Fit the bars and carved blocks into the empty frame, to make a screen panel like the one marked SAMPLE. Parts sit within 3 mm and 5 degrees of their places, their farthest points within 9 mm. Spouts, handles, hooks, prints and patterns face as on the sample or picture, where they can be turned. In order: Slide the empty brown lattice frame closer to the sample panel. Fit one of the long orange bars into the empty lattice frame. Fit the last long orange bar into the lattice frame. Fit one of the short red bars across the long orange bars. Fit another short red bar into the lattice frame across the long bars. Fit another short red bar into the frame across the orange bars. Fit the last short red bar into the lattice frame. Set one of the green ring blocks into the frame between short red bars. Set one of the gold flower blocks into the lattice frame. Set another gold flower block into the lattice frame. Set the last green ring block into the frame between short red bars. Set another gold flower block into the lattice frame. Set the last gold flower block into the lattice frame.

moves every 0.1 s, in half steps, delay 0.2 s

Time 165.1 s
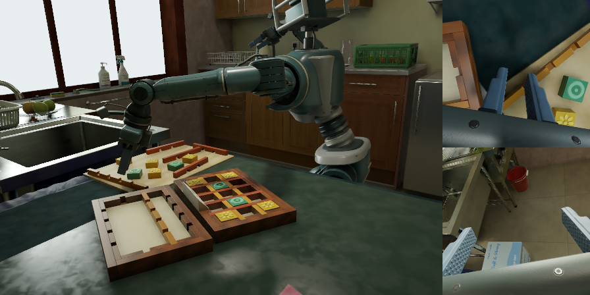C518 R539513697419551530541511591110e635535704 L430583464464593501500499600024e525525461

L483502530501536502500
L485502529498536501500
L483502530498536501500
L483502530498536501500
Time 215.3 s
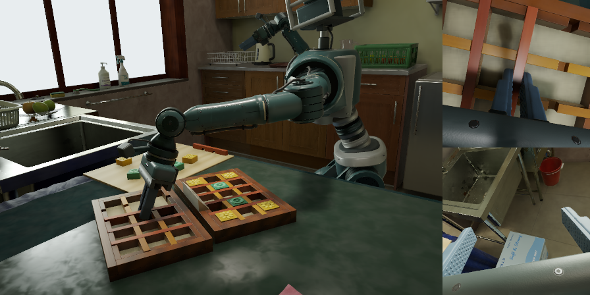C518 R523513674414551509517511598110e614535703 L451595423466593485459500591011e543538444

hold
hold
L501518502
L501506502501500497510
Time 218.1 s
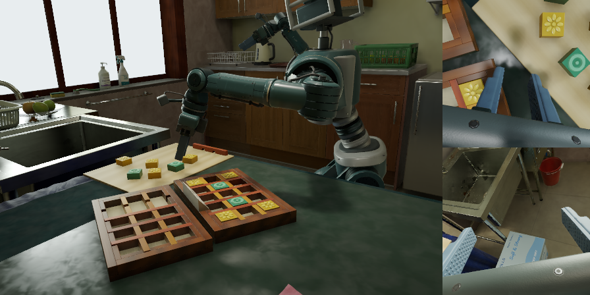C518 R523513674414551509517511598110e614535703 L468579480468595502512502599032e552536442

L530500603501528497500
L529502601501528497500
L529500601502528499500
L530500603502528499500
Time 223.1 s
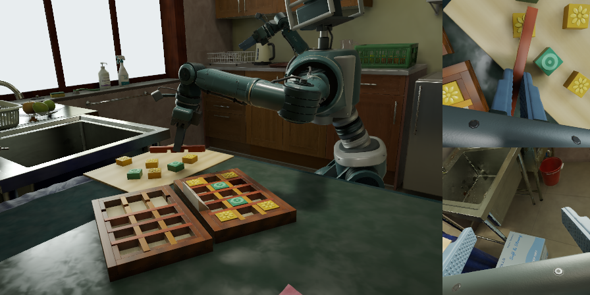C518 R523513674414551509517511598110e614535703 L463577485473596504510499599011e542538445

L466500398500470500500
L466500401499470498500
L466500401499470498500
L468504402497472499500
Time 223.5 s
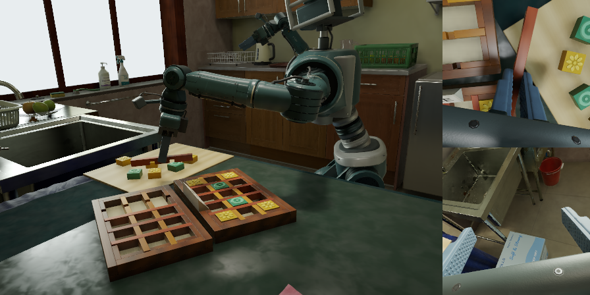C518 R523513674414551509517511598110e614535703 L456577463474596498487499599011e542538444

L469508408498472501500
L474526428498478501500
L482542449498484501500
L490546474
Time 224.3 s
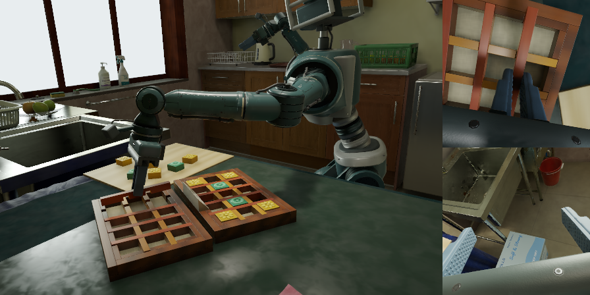C518 R523513674414551509517511598110e614535704 L446587434477597490459500591011e533541448

hold
hold
L500504500
L499506503498500501500
L499508503
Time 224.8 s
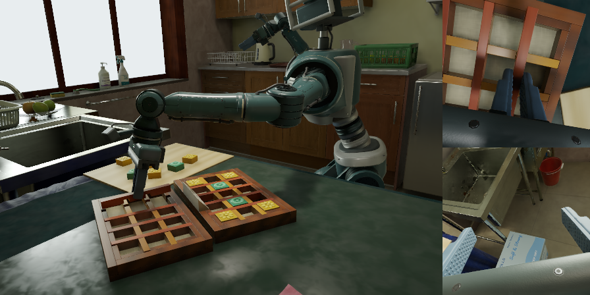C518 R523513674414551509517511598110e614535703 L446588434477597490459500591011e533541448

L500506500
L499506498
L500506500
L498508501
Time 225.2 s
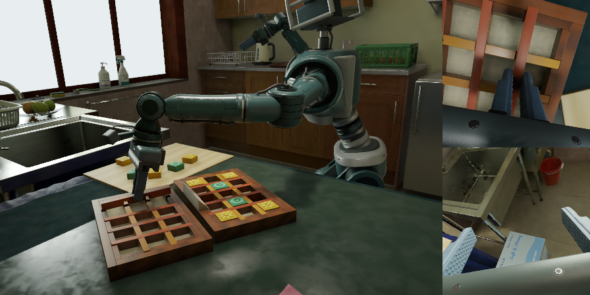C518 R523513674414551509517511598110e614535703 L446590434476597489459500591011e534541448

L497506499
L497508499497500504500
L497512499498500505500
L499512498500500504500
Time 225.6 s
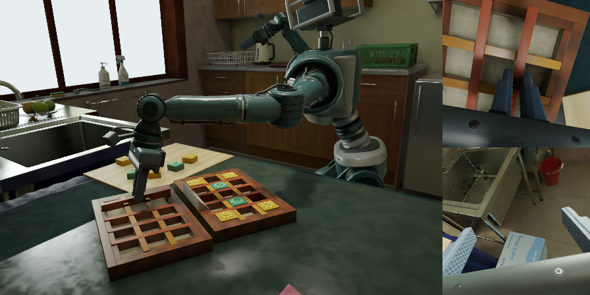C518 R523513674414551509517511598110e614535704 L446591435475596488459501591011e534541448

L500516500499500503500
L500518500
L500522500
L500524500
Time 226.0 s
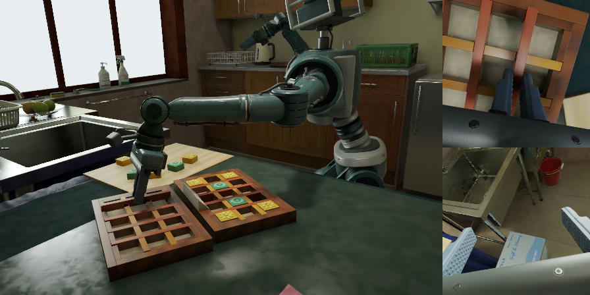C518 R523513674414551509517511598110e614535703 L446591434472595487459500591011e536541447

L500526500
L500530500
L500530500
L500532500
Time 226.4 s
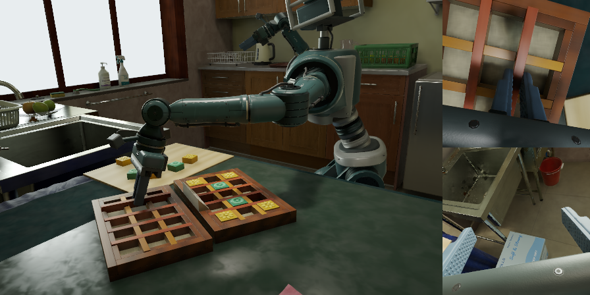C518 R523513674414551509517511598110e614535703 L446593434472595487459500591011e536541447

L500532500
L500532500
L501532502
hold
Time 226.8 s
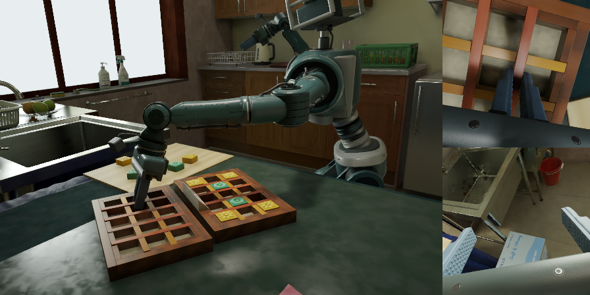C518 R523513674414551509517511598110e614535703 L445594434471595487459500591011e536541447

hold
L500518500
L500506500500500496510
L500502500501500497509
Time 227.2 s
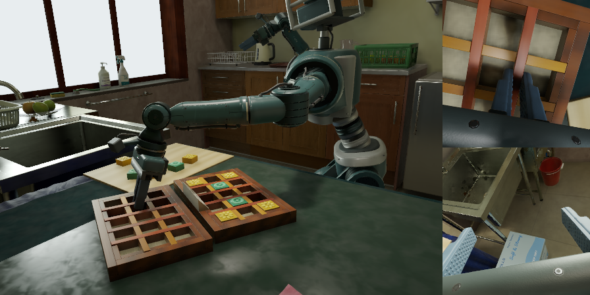C518 R523513674414551509517511598110e614535703 L445595434472595487459500591011e536541447

hold
hold
hold
hold
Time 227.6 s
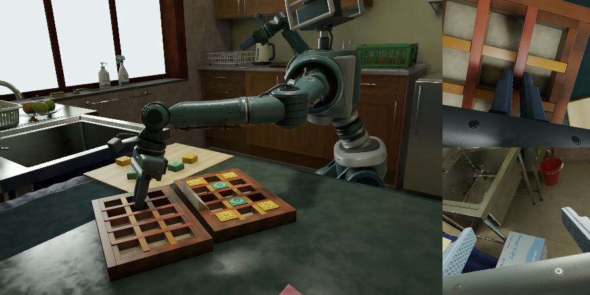C518 R523513674414551509517511598110e614535704 L445595434472595487459500591012e536541447

hold
hold
L500480500
L500460504
L496446524500506500500
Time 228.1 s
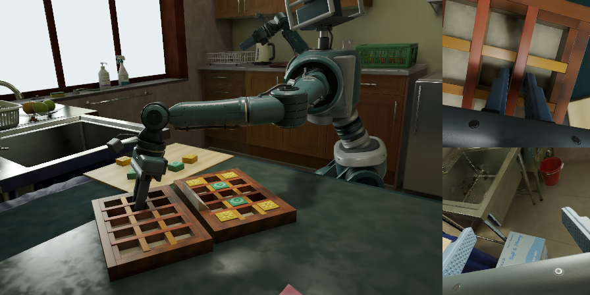C518 R523513674414551509517511598110e614535703 L446594434473595488459500591020e536541447

L488444548498512501530
L480464578499516503500
L475488601500522504500
L473500609500524504500
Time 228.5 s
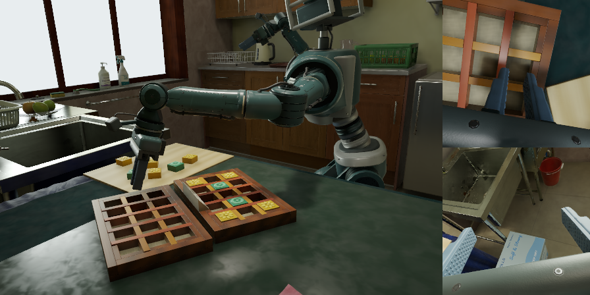C518 R523513674414551509517511598110e614535703 L444583442471595489465500593025e535540447

L472500611500524504500
L473500613500524504500
L473500611500524504500
L475502605499524503500
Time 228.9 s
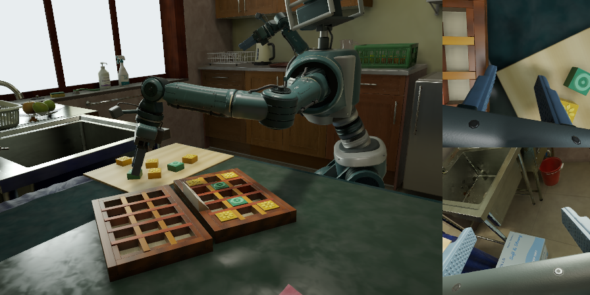C518 R523513674414551509517511598110e614535704 L438583466467594494482500598050e530542450

L477506595499522503500e465504524
L483512570499516503500e476504518
L491516540501508502500
L497514517501504502500
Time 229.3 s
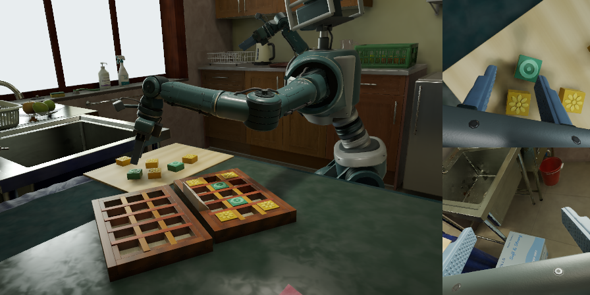C518 R523513674414551509517511598110e614535704 L433584489463593499499501600050e520544456

hold
hold
hold
L490510498
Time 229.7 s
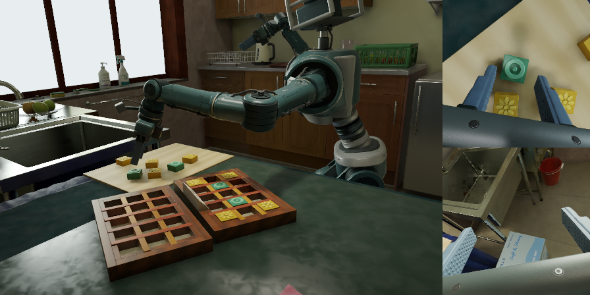C518 R523513674414551509517511598110e614535703 L433586491463593500501500600050e520545457

L484520499
L484528499
L488530497502500499500
L492528497
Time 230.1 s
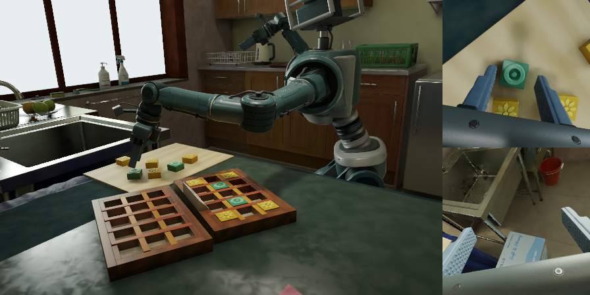C518 R523513674414551509517511598110e614535703 L431588491463593500501500600050e519546458

L497522499
L500512500
hold
hold
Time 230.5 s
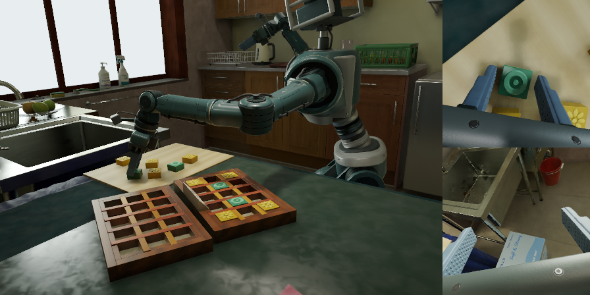C518 R523513674414551509517511598110e614535703 L429594491463593501501499600050e518547459

L500500500500500500460
L500500500500500500460
L500500500500500500460
L500500500500500500462
hold
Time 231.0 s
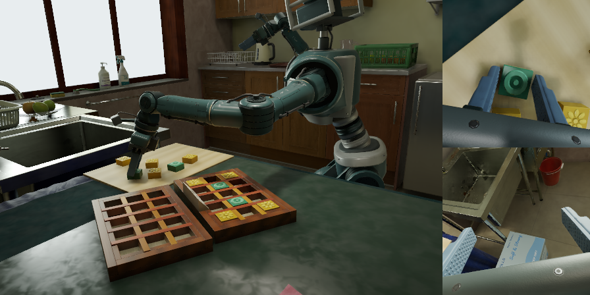C518 R523513674414551509517511598110e614535703 L429594491463593501501499600038e518548458

hold
L500482500
L501460497
L507442483500498500500
L513438463499494498500
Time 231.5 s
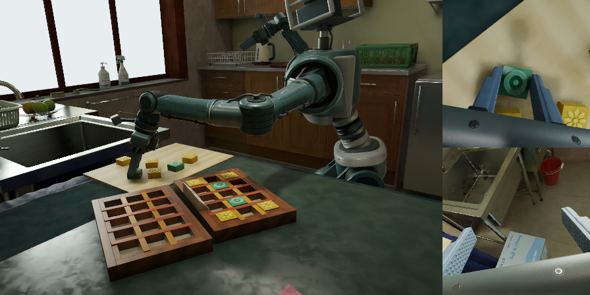C518 R523513674414551509517511598110e614535703 L429593491463593501501499600036e518547458

L523456433500490500500
L531484407500486500500
L535498394500486500500
L535500394500486500500
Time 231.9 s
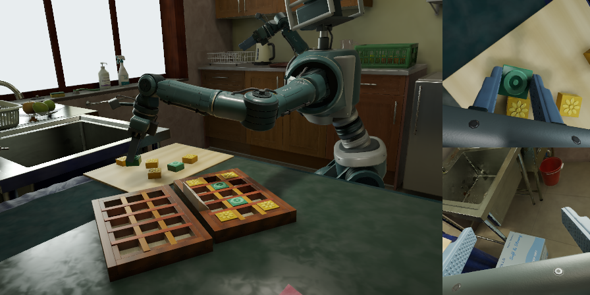C518 R523513674414551509517511598110e614535703 L432581483463593499497500600036e521544456

L537500393500484500500
L535500394500484500500
L535500394497484499500
L535500394497484499500
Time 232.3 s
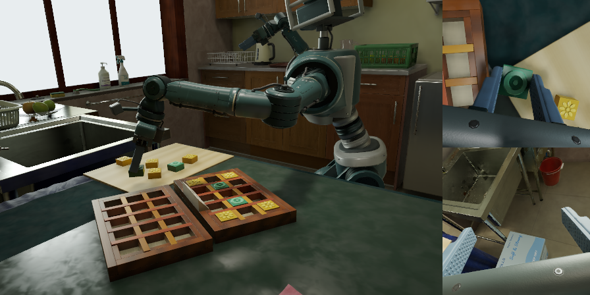C518 R523513674414551509517511598110e614535703 L440581459463593495486499599036e533541448

L537500393500484500500
L538500395500484500500
L536500396500484500500
L534502397498486501500
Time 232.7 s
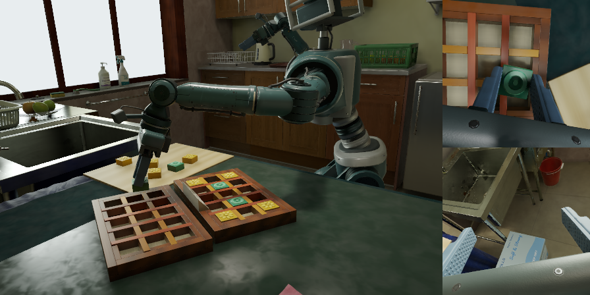C518 R523513674414551509517511598110e614535703 L448581433465593490472500596036e543537444

L533506402498486501500
L531510412500486500500
L520518441500490500500
L509524469
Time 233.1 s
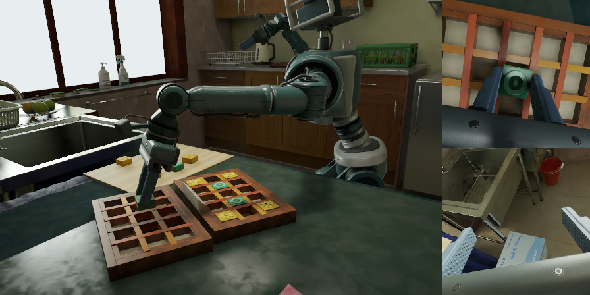C518 R523513674414551509517511598110e614535703 L454581414466593486463500593036e545536443

L504518489
hold
hold
L500498500
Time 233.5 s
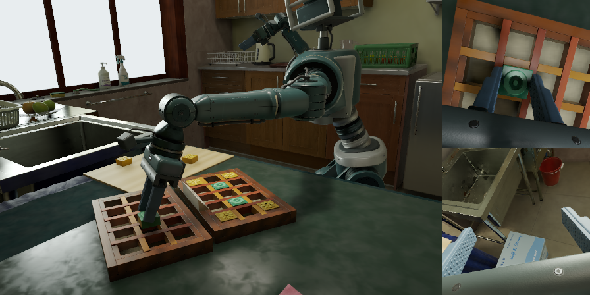C518 R523513674414551509517511598110e614535703 L457586405466593485459500591036e545536444

L500500500
L500504500
L500508500
L500510500
L500510500
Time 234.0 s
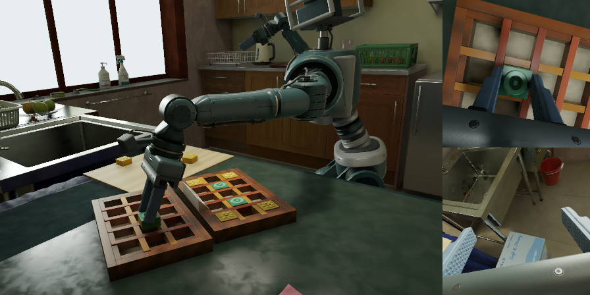C518 R523513674414551509517511598110e614535703 L457586405466593485459500591036e545536444

L501510502
L501510502
L500510500
L500512500
